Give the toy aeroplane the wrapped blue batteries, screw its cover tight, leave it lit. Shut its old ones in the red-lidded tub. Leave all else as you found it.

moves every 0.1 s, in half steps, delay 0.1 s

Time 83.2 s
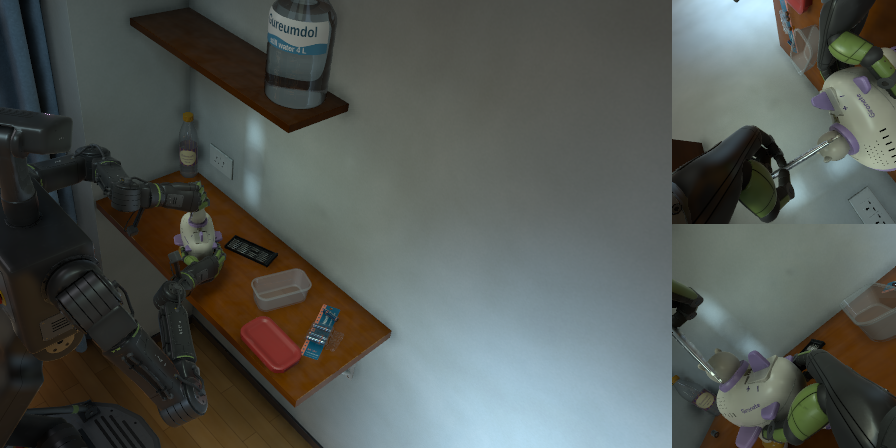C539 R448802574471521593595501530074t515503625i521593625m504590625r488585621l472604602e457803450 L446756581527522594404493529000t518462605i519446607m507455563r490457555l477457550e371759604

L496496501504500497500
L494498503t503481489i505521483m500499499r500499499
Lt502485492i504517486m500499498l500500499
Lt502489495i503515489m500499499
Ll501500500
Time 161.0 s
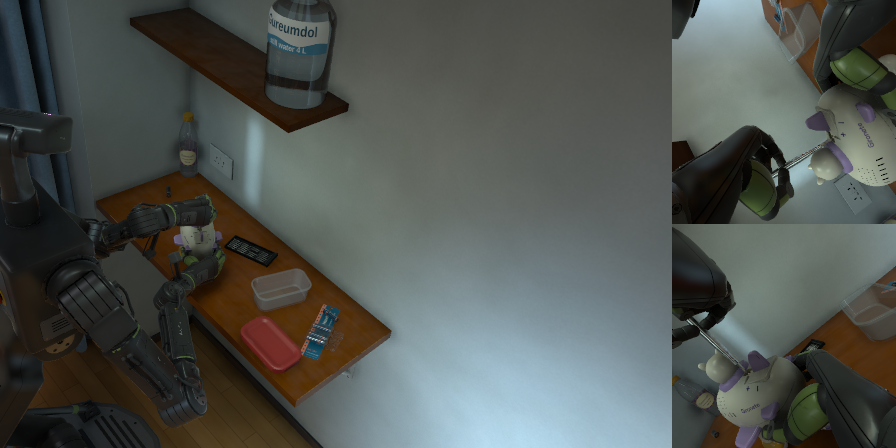C539 R448802574471520593595501530073t515503625i521592626m504590625r488585621l472604602e457803450 L447763578505520598401493507000t518461605i519445607m507455562r490456556l478458551e376798568

L494494503498574498500t505480488i507524477m500500499r499499498l500499499e410508574
L492500503498586498500t504484492i506522481m500499498
L494500499500584498500t503485492i505521482m500500499
L495498497500578498500t503481489i506523479r500501500
L496498499498568500500t504477486i507524476m500501501l501500501e398450576
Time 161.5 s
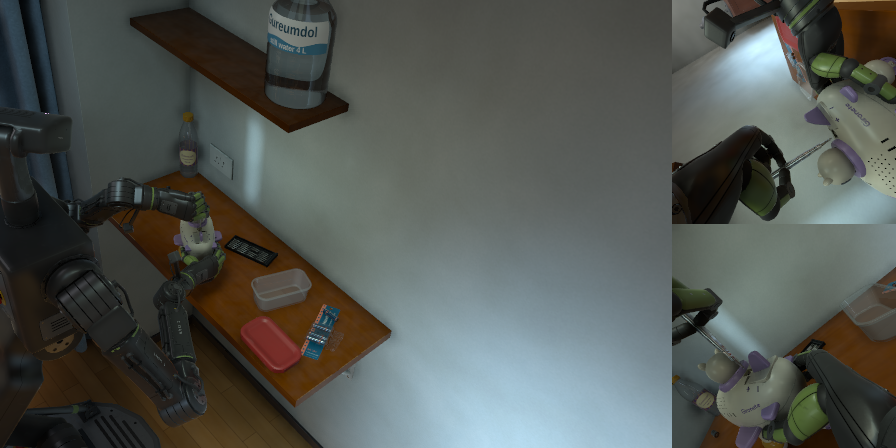C539 R448802574471521593595500530073t515503625i522592626m504590625r488585621l472604602e457803450 L449762577563519575425492566000t518462606i519445607m507454561r489456554l477457550e355796585

L498498498498562500500t504475483i507526473r500500501
L498496498498558498500t505474481i508527471m500500501r500500501l501501501e430434559
L496498501498554498500t505474482
L496498503498550498500m500500501e465444536
L496496503498546498500e492480511
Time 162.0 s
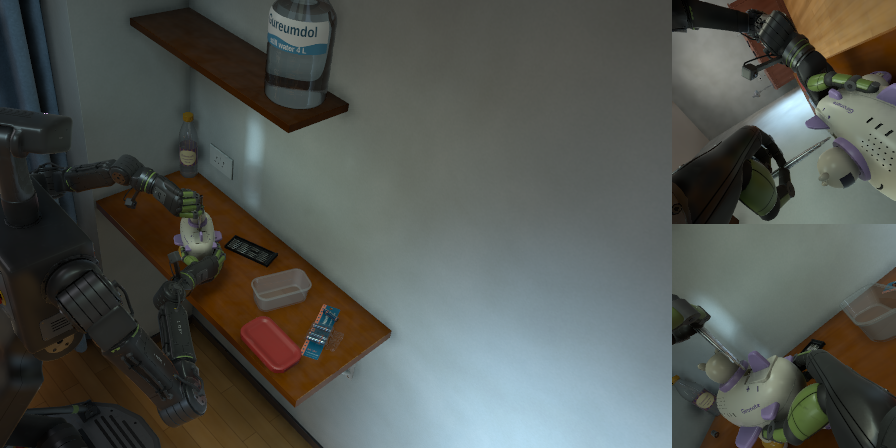C539 R448802574471521593595500530073t515503625i522592626m504590625r488585621l472604602e457803450 L449763575593520532469492595000t519461605i519445607m507455562r490457556l478458551e334781602

L498496500498546498500t504475484i508527473e517516491
L498500498498558500500t504479487i507525476e548532481
L495502497498574500500t503483491i506522480m500500499r500500499l500499499
L495498497497572496500t502486494i505520483
L497498496499542496500t503483491i506522480
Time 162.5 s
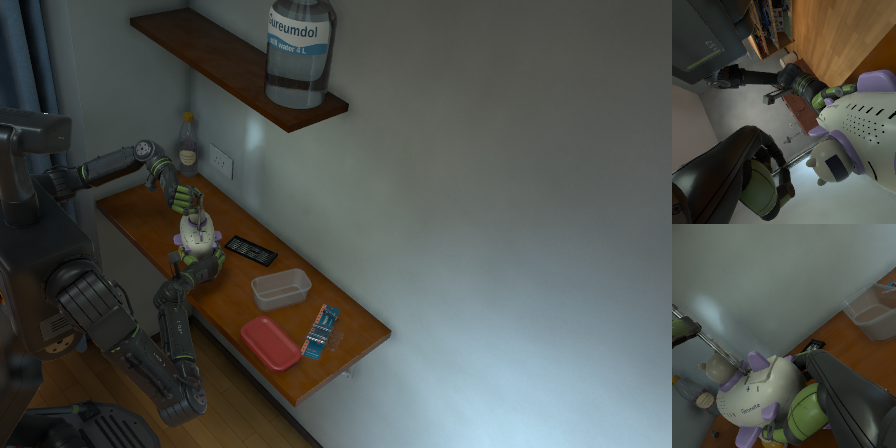C539 R448802574471521593595500530073t515503625i522592626m504590625r488585621l472604602e457803450 L449764574596521479523493597000t519461606i519445607m507455562r490457555l478458550e341782601

Lt503479488i506524477l500500501
Rt505554487 L497504496t503482490i506522480
Lt502486493i505519483r500499499l501500500
L500502498t502491497i504516487r500499500
L500500498
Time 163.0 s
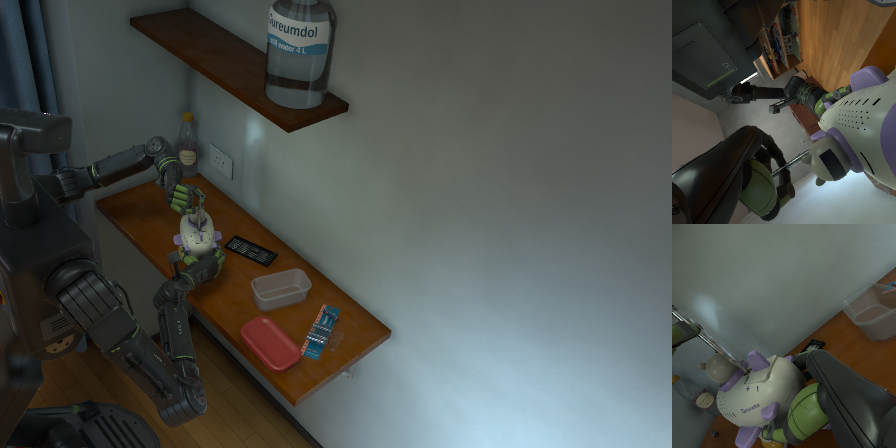C539 R448802574471521593595500530073t516503625i522592626m504590625r488585621l472604602e457803450 L448765574593520468534493594000t518462606i519445607m507455562r490456555l478458550e347781601

Lm500500501r500500501
Lt501488495
hold
L500498500
hold
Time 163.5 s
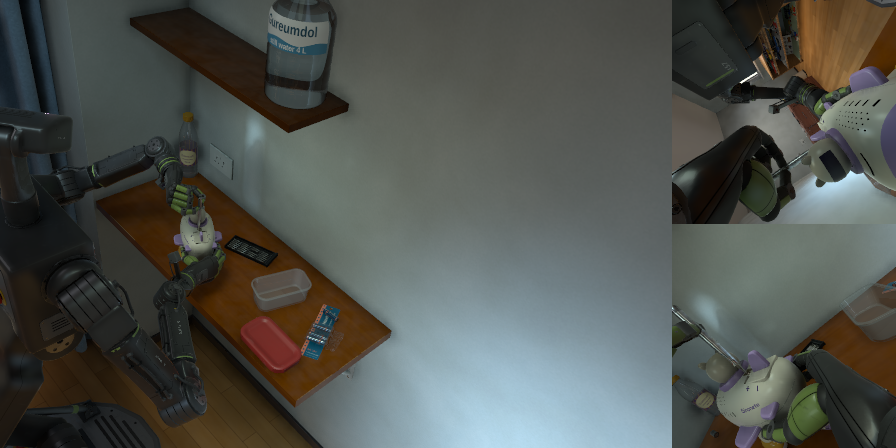C539 R448803574471521593595500530073t516503625i522592626m504590625r488585621l472604602e457803450 L448765574593520469533493594000t518463607i519446607m507455562r490456555l478457550e347781601

L500498498500500498500
hold
hold
hold
L500496500502500500500
L500498500
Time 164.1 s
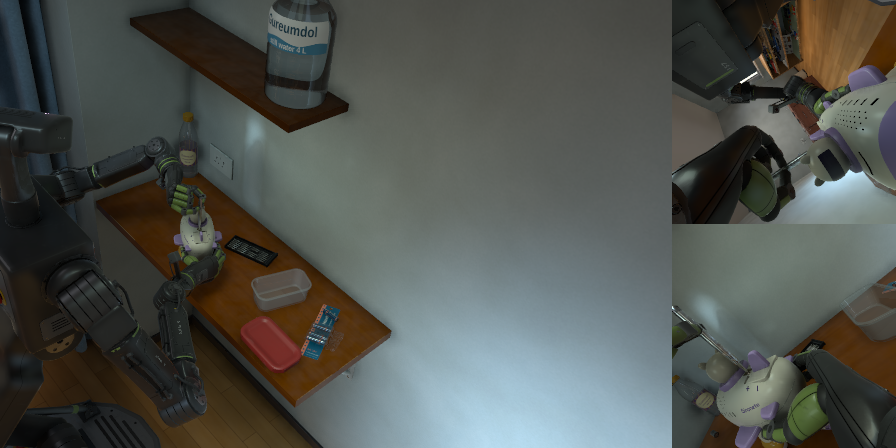C539 R448803574471521593595500530073t516503625i522592626m504590625r488585621l472604602e457803450 L449765574593519469533493594000t518463607i519446607m507455562r490456555l478457550e347781601

hold
L498500498
hold
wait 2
L499506496
L499514496500496498500
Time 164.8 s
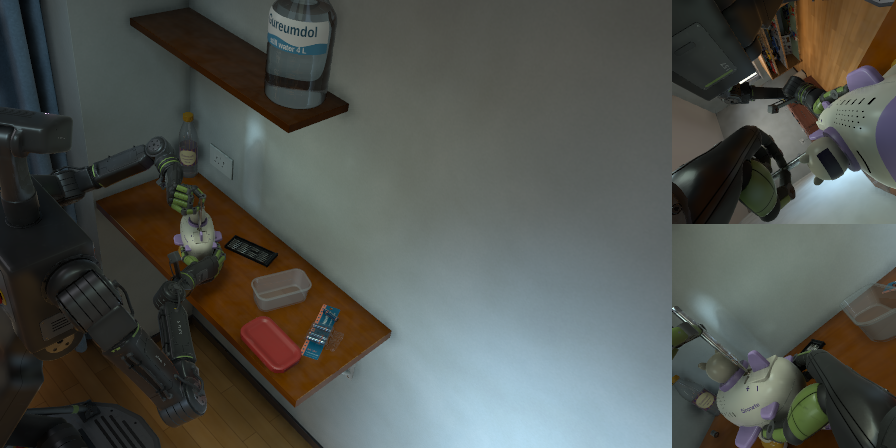C539 R448802574471521593595500530073t516503625i522592626m504590625r488585621l472604602e457803450 L449765574593519469533492594000t518463607i519446607m507455562r490456555l478457550e347781601

L501512496502466500500
L502508498503436504500t503484492i505518485l500501501
L500506498502434502500t504481489i505520482e430498505
L500506498500446500500t505478486i506522479
L502506498500452500500t505475483i507524476
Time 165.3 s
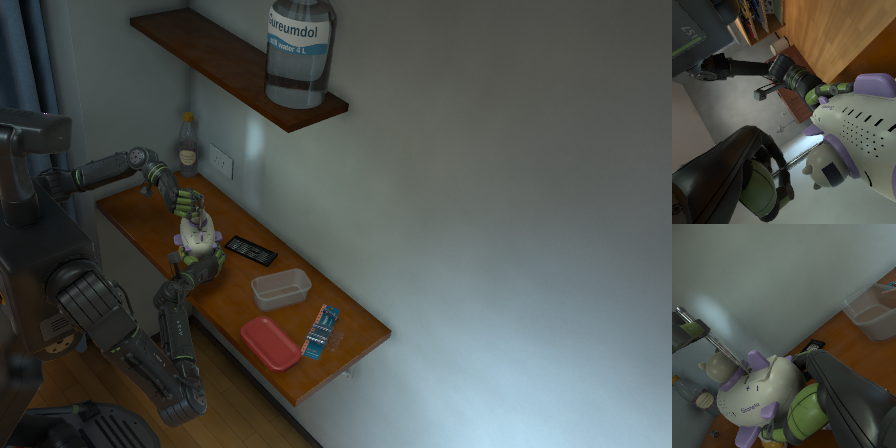C539 R448803574471521593595500530073t516503625i522593626m504590625r488585621l472604602e457803450 L449766575598519503499491600000t517463606i519446607m507455562r490456556l478458551e336783601

L501506496500452502500t505473481i507526473
L501504494500452502500t506473481i508526472
L501504496500452500500
L502504498502450500500t506474482
L500504498502442502500
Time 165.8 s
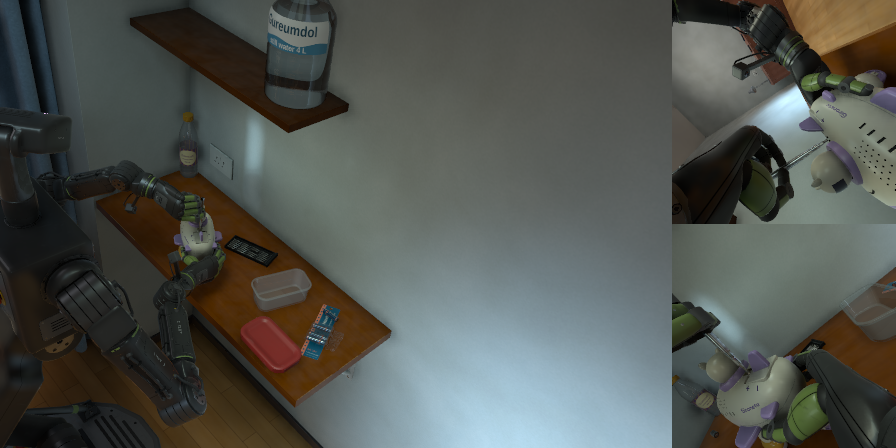C539 R448803574471521593595500530073t516503625i521593626m504590625r488585621l472604602e457803450 L450765576588519544457491590000t517461605i519445607m507455562r490456556l478458551e336787597

L500504498500434502500
L500504498500428500500
L500502498500422500500e603528420
L498500498500418500500e608492449
L498500500502416500500
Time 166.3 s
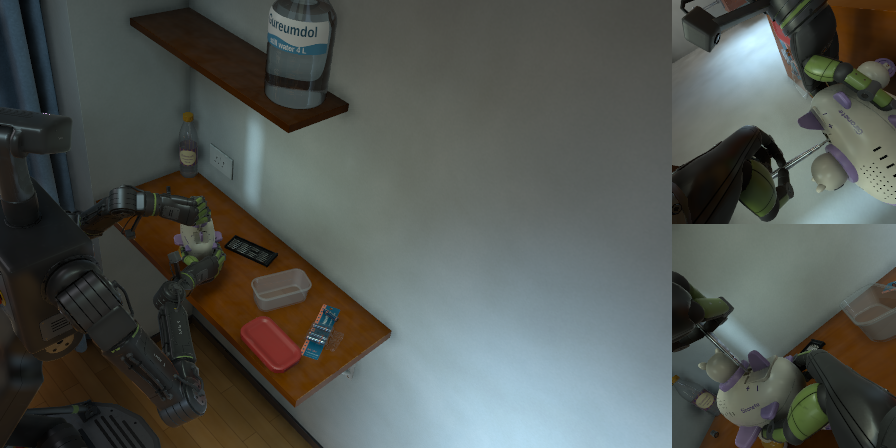C539 R448803574471521593595500530073t516503625i521593626m504590625r488585621l472604602e457803450 L449765578547519586413491549000t517461605i519445607m507455562r490456556l478458551e359801577

L496492499502432500500
L495476495502464500500
L494474499500510500500t505476484i508526473
Rt503554487i498463496m502480497 L494486503498558500500t504479488i507524477m500500499r500500499l500499499e436506558
L495498505500584498500t503483492i506522481m500499498r499499498l500499498e390504589
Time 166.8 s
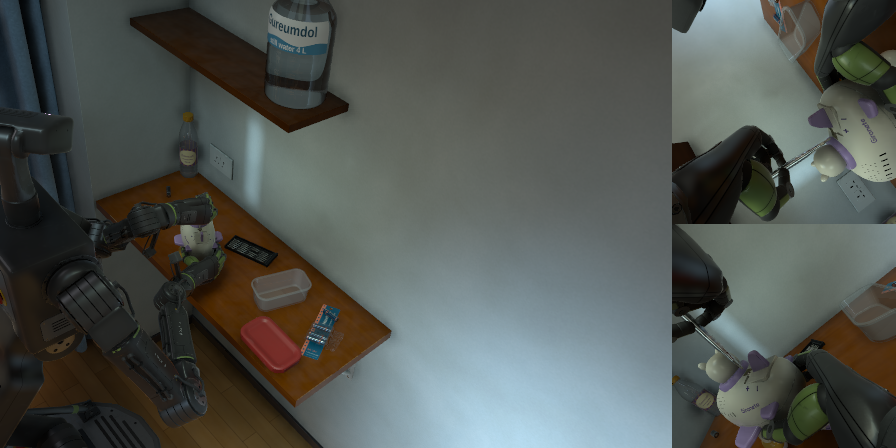C539 R448803574471520593595500530073t516503625i521592626m504590625r488585621l472604602e457803450 L448762578510519598401491511000t518461605i519445607m507455562r490456556l478458551e376797569

L494500501500588498500t503487495i505519485
L496500499498582498500t503484492i505520482l501500500
L495496497498572498500t503480488i506522478m500501501r500500501
L495496497498564498500t504476485i507524476e407446567
L498498498498560498500t504474483i507526473r500501501l500500501
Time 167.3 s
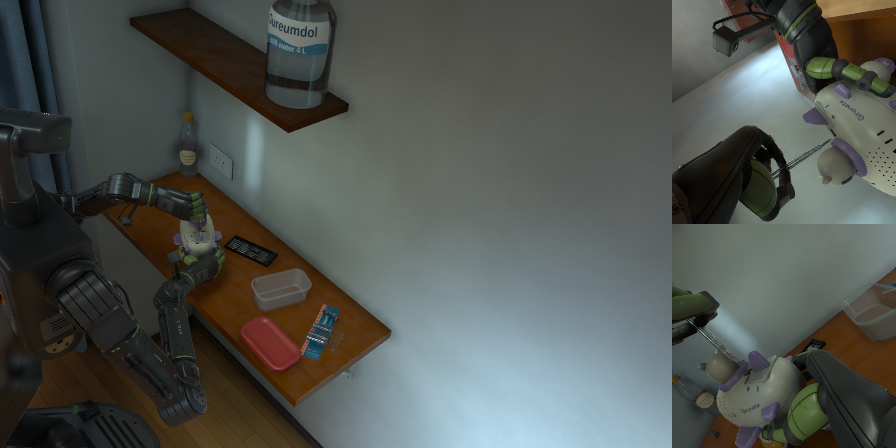C539 R448802574471521593595500530074t515503625i521592626m504590625r488585621l472604602e457803450 L449762577573519566434491575000t518462606i519446607m507454561r489456555l478458550e346792592

L498498500498556498500t505473481i508527471m500500501
L496496503498550498500t505474482i508527471e455428547
L496496503498546500500e477460524
L498498500498546500500t504475483i507527472e504498501
L498498498500550498500e526524488
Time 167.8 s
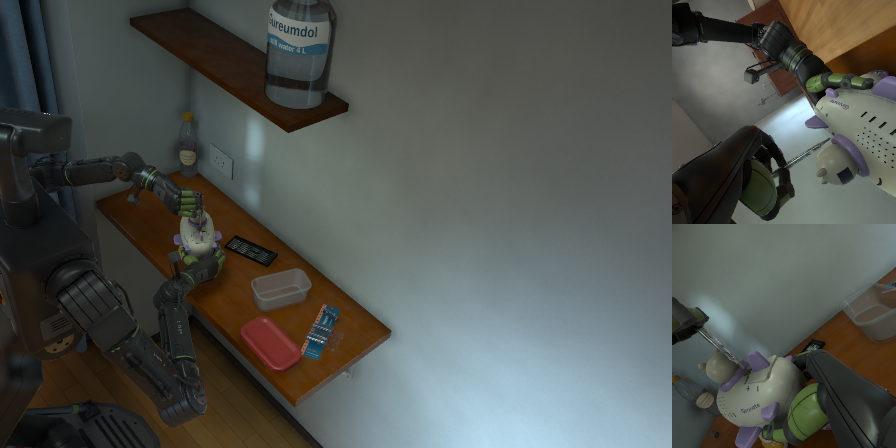C539 R448802574471521593595500530074t515503625i521592626m504590625r488585621l472604602e457803450 L449763576595520524477491597000t518461605i519445607m507455562r490457556l477458550e332777605

L497502496500564498500t504476484
L495500497498578498500t505475483i508527471
L495496497497560496500t505474482
L497498496500526498500
L497502494t504476485i508526473
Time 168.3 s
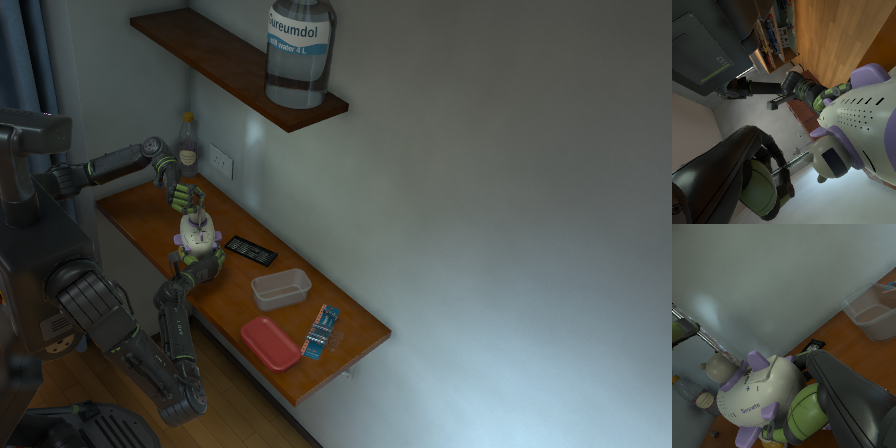C539 R448802574471521593595500530074t516503625i521592626m504590625r488585621l472604602e457803450 L449764574594518471531492595000t518461605i519445607m507455562r490457556l477458550e345780602

L497502496t503480489i507524477m500499499r500499499l500500499
L500502498500500500500t502484492i505521481m500499498r500499498l500499498
Lt502489495i505518484
Lt501491496i504516486l501500500
Lm500501501r500500501l501501501
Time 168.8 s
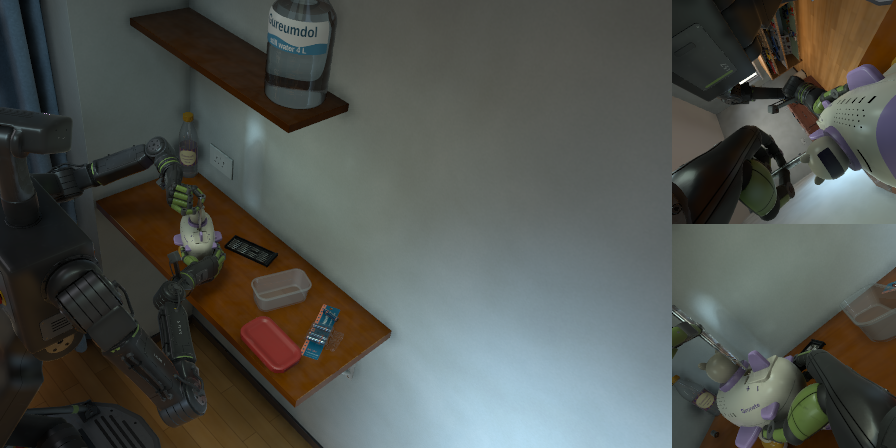C539 R448802574471521593595500530074t515503625i521592626m504590625r488585621l472604602e457803450 L449765574593518468534492594000t518462606i519445607m507454561r490456554l477457549e346780602

hold
L497498496
L495498497500502500500
hold
L498500498
